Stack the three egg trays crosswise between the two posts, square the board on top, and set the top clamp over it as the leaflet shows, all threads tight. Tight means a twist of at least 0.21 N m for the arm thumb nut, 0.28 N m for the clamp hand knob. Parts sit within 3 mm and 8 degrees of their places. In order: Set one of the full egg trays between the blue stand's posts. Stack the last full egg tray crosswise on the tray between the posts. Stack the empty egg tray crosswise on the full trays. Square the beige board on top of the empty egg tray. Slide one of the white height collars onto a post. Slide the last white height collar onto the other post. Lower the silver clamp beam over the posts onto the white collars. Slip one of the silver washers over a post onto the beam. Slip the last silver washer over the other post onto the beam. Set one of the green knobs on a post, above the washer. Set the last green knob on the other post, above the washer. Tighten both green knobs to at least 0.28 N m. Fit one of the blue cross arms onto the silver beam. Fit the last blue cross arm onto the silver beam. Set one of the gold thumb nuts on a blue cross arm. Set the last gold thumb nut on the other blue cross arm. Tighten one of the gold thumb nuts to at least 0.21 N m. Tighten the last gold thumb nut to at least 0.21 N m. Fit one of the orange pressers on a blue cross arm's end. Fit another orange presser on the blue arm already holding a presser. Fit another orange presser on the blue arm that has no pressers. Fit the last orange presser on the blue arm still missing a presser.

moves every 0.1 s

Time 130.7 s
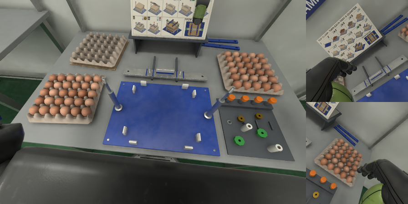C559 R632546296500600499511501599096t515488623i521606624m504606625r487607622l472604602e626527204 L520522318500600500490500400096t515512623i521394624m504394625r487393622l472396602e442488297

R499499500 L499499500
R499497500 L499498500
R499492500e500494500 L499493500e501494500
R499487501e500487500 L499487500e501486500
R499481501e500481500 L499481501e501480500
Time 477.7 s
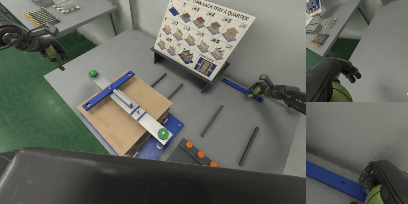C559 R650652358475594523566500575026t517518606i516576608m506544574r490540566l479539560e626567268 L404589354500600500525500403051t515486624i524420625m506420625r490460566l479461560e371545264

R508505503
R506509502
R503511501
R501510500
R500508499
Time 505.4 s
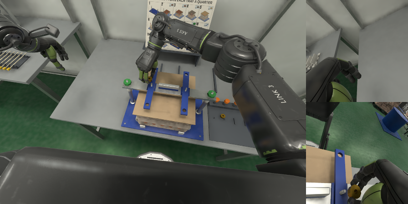C559 R499609348500600500436500423019t515530624i524565625m506564625r490543556l478542551e558553312 L404589354500600500525500403051t515486624i524420625m506420625r490460566l479461560e372545263

R512502493501500501500
R506502494
R500503496
R498503498
R498503499
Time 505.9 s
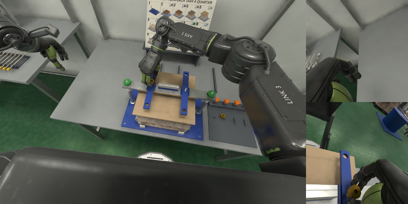C559 R501611347499600501436500423019t515530624i524565625m506564625r490543556l478542551e562553312 L404589354500600500525500403051t515486624i524420625m506420625r490460566l479461560e371546263

R500503499
R502503498
hold
hold
hold
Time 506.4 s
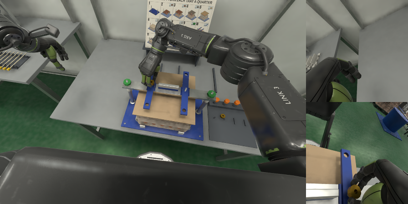C559 R501613347499600501436500423019t515530624i524565625m506564625r490543556l478542551e562554312 L404589354500600500525500403051t515486624i524420625m506420625r490460566l479461560e371546263

hold
hold
R501502499
R501505499500500501500
R501506499
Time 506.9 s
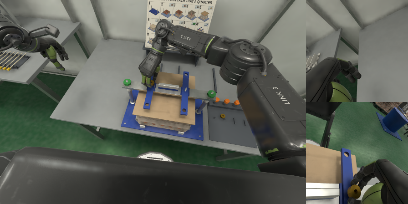C559 R501614347499600500436500423019t515530624i524565625m506564625r490543556l478542551e562555312 L404589354500600500525500403051t515486624i524420625m506420625r490460566l479461560e371546263

R502505499500502501500
R501503498501514501500
R501500499501528500500
R502500499500534500500t501513496i498492498m500495497
R501500499500532501500t501515496m500494497
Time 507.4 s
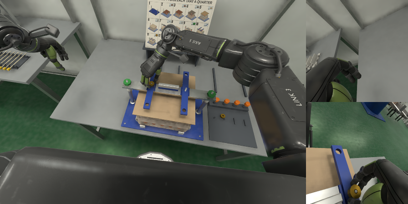C559 R501616347499600501414500449019t515530624i524565625m506564625r490543556l478542551e573555311 L404589354500600500525500403051t515486624i524420625m506420625r490460566l479461560e371546263

R501499499500521501500t502516495i498491497m500493497
hold
R500500499t502510497i499493498m500495498
hold
Rt501509498i499495499m500496499
R501499499t500504500i499498500m500499500
Rt500499500i500501500m500501500
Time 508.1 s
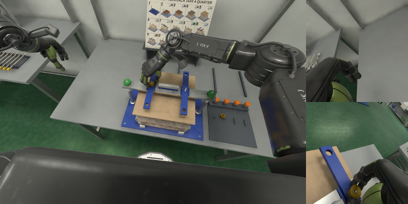C559 R501616347498600501406499465021t514529624i524565625m506564625r490543556l478542551e578554309 L404589354500600500525500403051t515486624i524420625m506420625r490460566l479461560e371546264

R501499499t500497500i500503500m500503500
R501498499t500496500i500505500m500505500
R501492499t500492500i500509500m500509500r500498503l501498502
R501483498i500505500m500507500r500497504l501497504
R501474498500501500500t501496500i500503500m500504500r500499505l500498504
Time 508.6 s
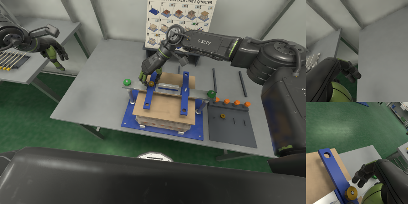C559 R501611346498600501406499465037t514521624i524573625m506573625r490541559l479540554e579553309 L404589354500600500525500403051t515486624i524420625m506420625r490460566l479461560e371546263

R504467498500503500500r500499503l500499503
R517464496500505500500r500500502
R533467494500508500500r500500502l500500502
R550480491500509500500r500500502
R561496489500509500500r500500502
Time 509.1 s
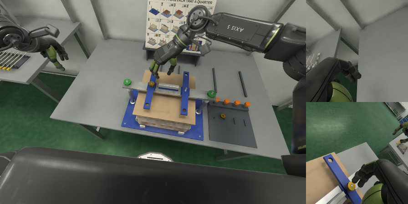C559 R518597344499600502403499478038t515521624i524573625m506573625r490541563l478539557e593543304 L404589354500600500525500403051t515486624i524420625m506420625r490460566l479461560e371546263

R566506488499508500500r500500502l501500502
R565509488499507500500r500500502
R565511488499507499500r500500502e539503466
R565511488499508499500l500500501
R564511488500508500500
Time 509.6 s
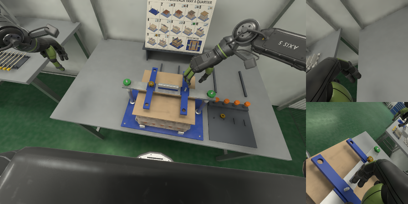C559 R552602338499600501400499493038t515521624i524573625m506573625r490540566l479539559e617545284 L404589354500600500525500403051t515486624i524420625m506420625r490460566l479461560e371546263

R565511488500508500500
R564511488499507500500
R565511489499507499500
R564513489499508499500
R563516489500508500500
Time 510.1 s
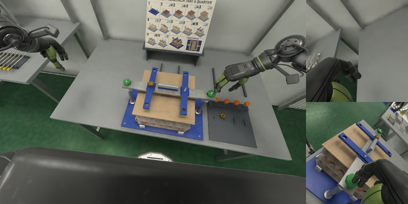C559 R587610332499600501400499508038t515521624i524573625m506573625r490540566l478539559e630549264 L404589354500600500525500403051t515486624i524420625m506420625r490460566l479461560e371546264

R559524489500509500500
R554533490500509499500
R541546493500509499500
R528555495500509500500e499513501
R514562497499509500500
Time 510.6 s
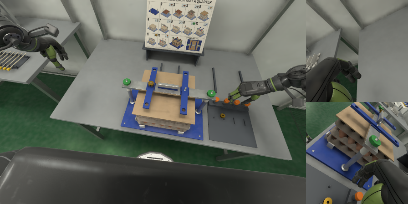C559 R610633328499600500403499524038t515521624i524573625m506573625r490540566l478539559e632554257 L404589354500600500525500403051t515486624i524420625m506420625r490460566l479461560e370545264

R504562500500508499500
R499559499500507499500
R499550499501506500500
R499535499501504500500
R499522499
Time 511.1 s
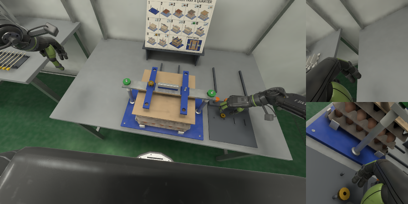C559 R610659327500600500406500534038t515521624i524573625m506573625r490540566l478539559e628566263 L404588354500600500525500403051t515486624i524420625m506420625r490460566l479461560e370545264

R499511500
hold
hold
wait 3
R499499499
R498499500
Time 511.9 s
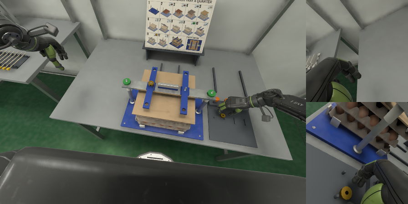C559 R610661328500600500406500534038t515521624i524573625m506573625r490540566l478539559e627568264 L404588354500600500525500403051t515486624i524420625m506420625r490460566l479461560e371545264

hold
hold
hold
R500504495
R500509491
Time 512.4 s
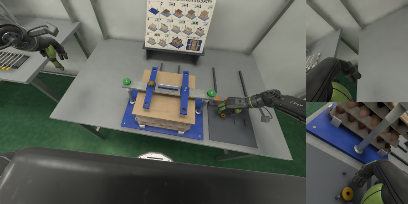C559 R610662327500600500406500534038t515521624i524573625m506573625r490540566l478539559e627568264 L404588354500600500525500403051t515486624i524420625m506420625r490460566l479461560e371545264

R500513493500500499500
R500514497
R500509499
hold
hold
hold
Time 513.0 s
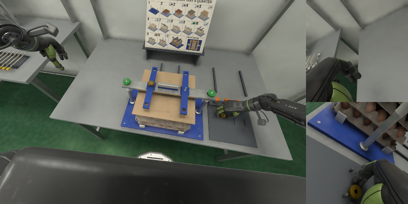C559 R610667325501600500406501534038t515521624i524573625m506573625r490540566l478539559e626571264 L404588354500600500525500403051t515486624i524420625m506420625r490460566l479461560e371545264

Rt500511500i500489500m500489500
Rt500504500i500498500m500499500
Rt500503500i500497500m500497500
Rt500504500i500495500m500495500
Rt500504500i500495500m500495500
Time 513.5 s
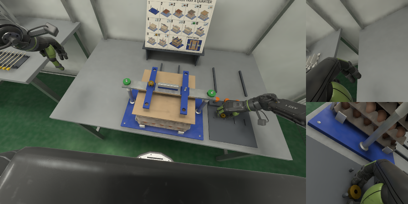C559 R610667325501600500406501534026t515526624i524568625m506568625r490540566l478539559e626571264 L404588354500600500525500403051t515486624i524420625m506420625r490460566l479461560e371545264

Rt500504500i500495500m500495500
Rt500503499i499498499m500499499
Rt501510497i499495498m500496498r500500498l501500499
Rt501516495i499493498m500493497r500500497l501500497
Rt501517495i499492498m500492497
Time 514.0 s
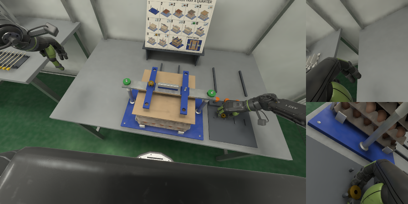C559 R610667325501600500406501534020t515529624i524564625m506565625r490540564l479539558e626571264 L404588354500600500525500403051t515486624i524420625m506420625r490460566l479461560e371545264

Rr500500497
Rr500500497l500500498
R499494499l500500498
R500487499r500500497l500501498
R501478499500491500500
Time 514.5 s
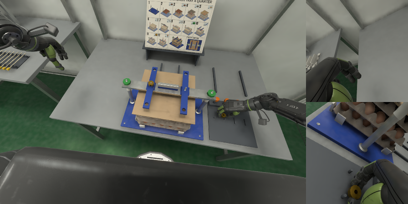C559 R610665325501600500406501534020t515530624i524564625m506565625r490540560l479540554e627570264 L404588354500600500525500403051t515486624i524420625m506420625r490460566l479461560e371545264

R500469499500476500500r500501497l500501498
R500464500500465500500
R500463500499459500500
R500463499499456500500r499501498l500501498
R500462499499455500500e487484527
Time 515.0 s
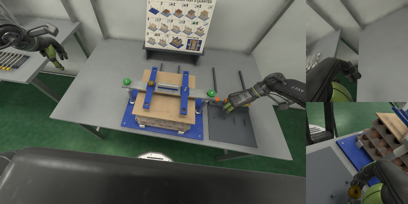C559 R610647325501600501404501472019t515530624i524564625m506565625r490541557l478541552e624564272 L404588354500600500525500403051t515486624i524420625m506420625r490460566l479461560e371545264

R500462499499455500500
R500463500499456500500
R499464499499455499500
R498465499499456499500
R496467500499457500500
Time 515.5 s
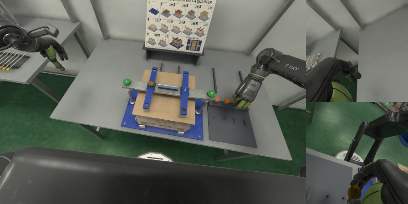C559 R610628325501600500455501410019t515530624i524564625m506565625r490542556l478542551e620555281 L404589354500600500525500403051t515486624i524420625m506420625r490460566l479461560e371546263

R493469501499456500500e493480510
R490472501499456499500e492474510 Le500500500
R488474502499456499500e492473508
R485476503499456500500e492472506
R483479502499457500500e492476506
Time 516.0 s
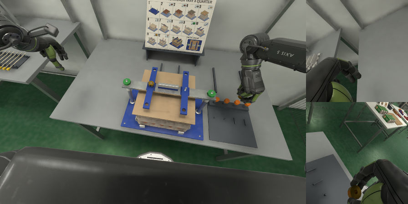C559 R604614327501600500537500407019t515530624i524564625m506565625r490542556l478542551e616541285 L404589354500600500525500403051t515486624i524420625m506420625r490460566l479461560e371545263

R481481503500457500500e493479504
R478484504500457500500
R475486504499457500500
R473489505499457500500
R470491506500457500500
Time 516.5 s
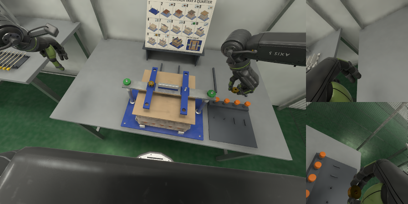C559 R591606330500600500593499464019t515530624i524564625m506565625r490542556l478542551e614532286 L404589354500600500525500403051t515486624i524420625m506420625r490460566l479461560e371545264

R468493506500458500500
R467494506500457500500
R467495506500457500500e495490502
R466495506500456500500e498495500
R466496506500456500500
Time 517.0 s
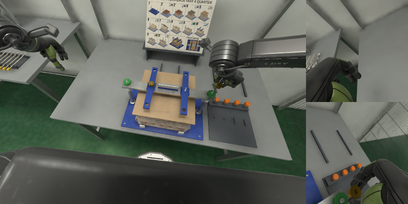C559 R573603334501600500590499544019t515530624i524564625m506565625r490542556l478542551e611528288 L404589354500600500525500403051t515486624i524420625m506420625r490460566l479461560e371545264

R467496506499457501500
R468496506499457501500
R469497506500457501500
R469498506500457501500
R472501506500457501500e507501493
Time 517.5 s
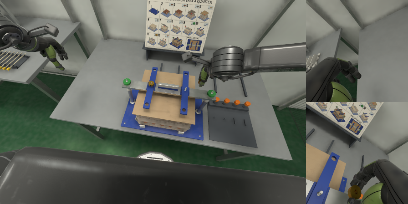C559 R554602338501600499530500596019t515530624i524564625m506565625r490542556l478542551e613528285 L404589354500600500525500403051t515486624i524420625m506420625r490460566l479461560e371545264

R475504505500456501500t503516495m499492497r500501500e507502493
R483509503500462501500
R493514501500470501500
R500513500500481501500
R502506500500492501500
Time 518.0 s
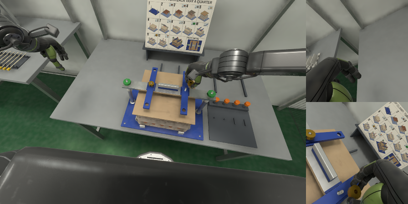C559 R546607340501600500467500594019t516530624i524564625m506564625r490543556l478542551e617531282 L404589354500600500525500403051t515486624i524420625m506420625r490460566l479461560e371546264

Rt500515495i499492497
hold
hold
hold
R502499499
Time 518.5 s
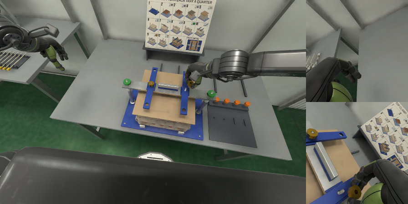C559 R546608340501600500466500594019t515530624i524564625m506564625r490543556l478542551e617531282 L404589354500600500525500403051t515486624i524420625m506420625r490460566l479461560e371546264

R503500498
R502500498
hold
hold
R496500497
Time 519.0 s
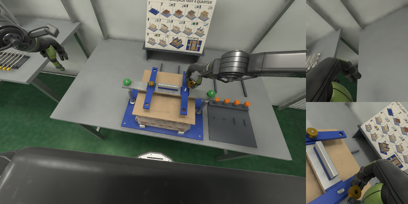C559 R546608339501600500466500594019t515530624i524564625m506565625r490543556l478542551e617531282 L404589354500600500525500403051t515486624i524420625m506420625r490460566l479461560e371546264

R492502494500500501500
R490503493
R491502494
R495502497
R499503500
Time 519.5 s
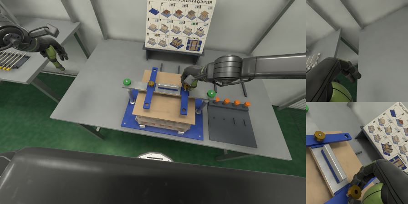C559 R542610337500600500466500594019t515530624i524564625m506564625r490543556l478542551e616533285 L404589354500600500525500403051t515486624i524420625m506420625r490460566l479461560e371546264

R502503502
R502503501
R501503500
R501503499
R501502498
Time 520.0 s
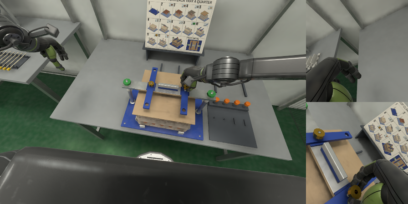C559 R542612338500600500466500594019t515530624i524564625m506564625r490543556l478542551e615534285 L404589354500600500525500403051t515486624i524420625m506420625r490460566l479461560e371546264

hold
hold
hold
R501502499
R500505499501500500500
R500506499
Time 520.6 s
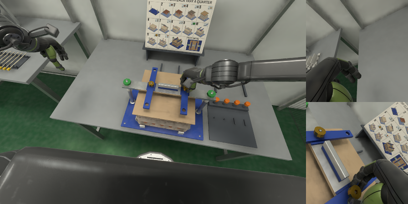C559 R542614338500600501466500594019t515530624i524564625m506565625r490543556l478542551e615536286 L404589354500600500525500403051t515486624i524420625m506420625r490460566l479461560e371546264

R501505499
R501503499
hold
hold
R501498499500501500500t502525491i498488496m500487495
R501496499499505500500t504534485i497483494m500483492
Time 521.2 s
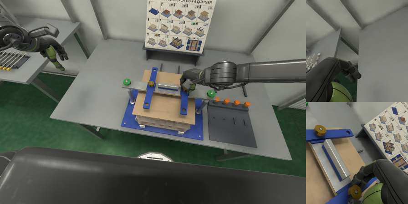C559 R542615338500600501466500594019t515530624i524563625m506564625r490543556l478542551e615537286 L404589354500600500525500403051t515486624i524420625m506420625r490460566l479461560e371546264

R501496499499523501500t504535485m500482492e489500511
R500496499500543501500t504533485e477503523
R500496499501554500500t504531487i497484495m499484493e464506532
R500497499501558500500t503527489i497486495m499486494e457507534
R501497499500559500500t503523491i497488496m499488495
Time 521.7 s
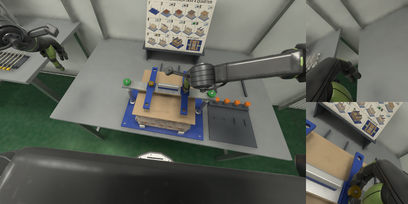C559 R542615338499600500541500591018t514531624i525563625m506564625r490543556l478542551e602539298 L404589354500600500525500403051t515486624i524420625m506420625r490460566l479461560e371545263

R501497499500559500500t503519494i497490497m500490496
R501497499500559499500t503516495i498492498m500491497e455496522
R502497498499559499500t503515496i498493498m500492497e454481517
R502497498500558499500t502514496e457480512
R502497498500559500500t502514496i498493498m500493497e470494508
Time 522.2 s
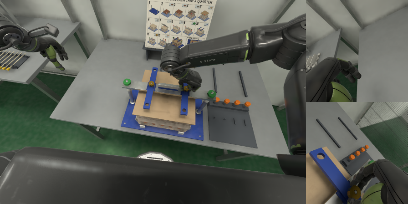C559 R543615338500600500600500505019t515529624i524563625m506564625r490543556l478542551e579536308 L404589353500600500525500403051t515486624i524420625m506420625r490460566l479461560e371545263

R501497498500559501500
R501497497500558501500t502516495
R501497497500558500500
R501497497500558500500t501517495m500492497
R501497497500559500500
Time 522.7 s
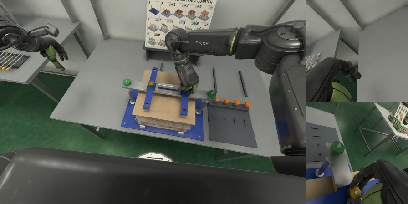C559 R542615338500600500548500412019t515529624i524563625m506564625r490543556l478542551e577543309 L404589353500600500525500403051t515486624i524420625m506420625r490460566l479461560e371545263

R501497497500558501500e522508494
R501497497500558501500m500493497
R501497497500558501500
R501497497501559501500t502516495
R501497497501557501500
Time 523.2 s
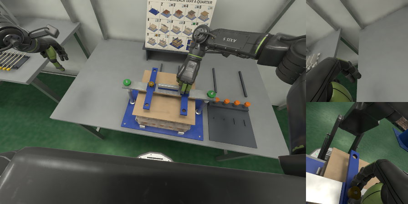C559 R542615338501600500445500417019t514529624i524563625m506564625r490543556l478542551e594547303 L404590353500600500525500403051t515486624i524420625m506420625r490460566l479461560e371546262

R500497497500540501500t503515496i499494498
R500497497500516501500t504516495
hold
hold
R500497497501498500500t504514496i499495498m500493497
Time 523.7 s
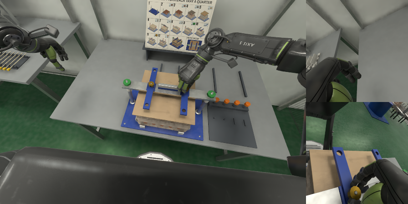C559 R542615338500600499419500442019t514529624i524562625m506564625r490543556l478542551e602546298 L404590353500600500525500403051t515486624i524420625m506420625r490460566l479461560e371546263

R501497497501494500500t501506499i500498499m500497499
R501497497501475501500t499499500i500501500m500501500
R501497497501456501500t499497500i500503500m500503500
R500499499501447500500t499496499i500505500m500505500
R499499499501444500500t500497499i500506500m500505500r500500503l500499503
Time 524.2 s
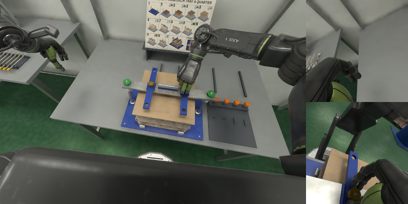C559 R542615338500600500460500408026t514525625i524565625m506567625r490543556l478542551e590547305 L404589354500600500525500403051t515486624i524420625m506420625r490460566l479461560e371546263

R500497499500445499500r500499504
R501494499500445499500r500498507l501498506e467486510
R501493499501445500500t501500500e472478507
R501493498500444500500r500500503l500500503e480478503
R501495498500445499500r500500502l500500502
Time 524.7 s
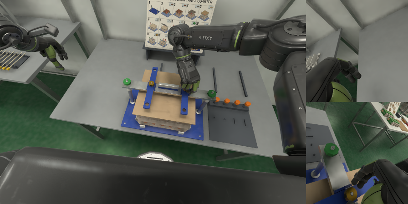C559 R542611338499600500558500419031t515523624i524569625m506570625r490541563l479539557e576539310 L404589354500600500525500403051t515486624i524420625m506420625r490460566l479461560e371545263

R502498499500446499500r500500502l500500502
R501500500500447500500
R501499500500447500500r500500502
R501500499500446500500
R501502498500447500500
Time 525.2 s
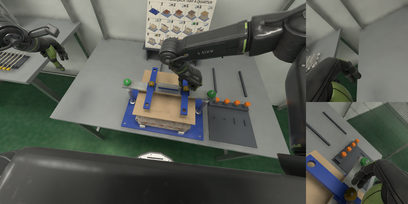C559 R543612338500600500600500507031t515523624i524569625m506570625r490541566l478539559e579531308 L404589354500600500525500403051t515486624i524420625m506420625r490460566l479461560e371545263

R501505498500446500500
R501507499500447500500
R500505500501447500500
R501501499501447500500
R501499499500446500500
